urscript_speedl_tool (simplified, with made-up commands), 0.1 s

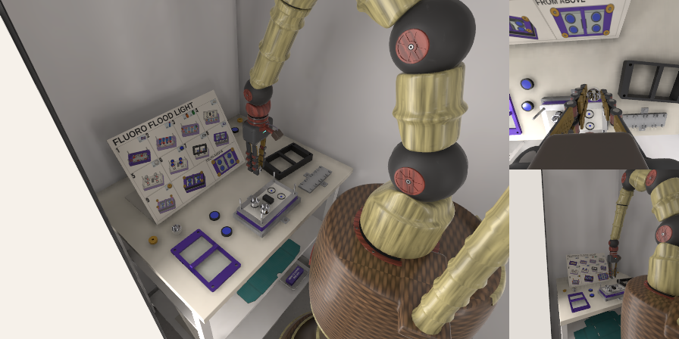R 9 674 799, 0 100 1, 66 -1 75, 28. Base. Camera 775, 0 66 75, 100 0 0

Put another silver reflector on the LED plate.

speedl(in_tool([-0.199, -0.048, -0.054, 0.00, 0.00, 0.00]), a=5)
rq_move(220)
set_base([0.000, 0.000, 0.00])
